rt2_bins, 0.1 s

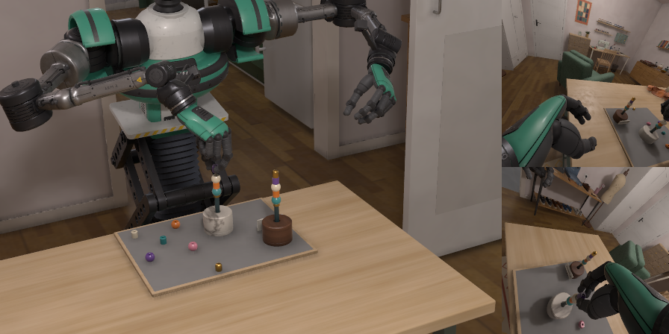R 536 -77 164, 0 0 -100, 76 65 0, 6, tips 15 35 125, 24 57 125, 7 55 126, -10 42 60, -21 40 55. L 505 281 201, 6 -76 -64, -100 -9 1, 31, tips 15 -24 125, 24 -70 125, 6 -70 125, -10 -40 66, -21 -39 60. Base. Camera 2057 -626 884, -84 35 -41, 40 91 -4

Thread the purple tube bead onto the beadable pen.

0 128 128 126 128 128 128 255 128 128 128 128 128 128 128 128 128 128 128 128 128 128 128 128 128 128 128 128 128 173 128 128 128 128 128 128 128 128 128 128 128 128 128 128 128 128 128 128
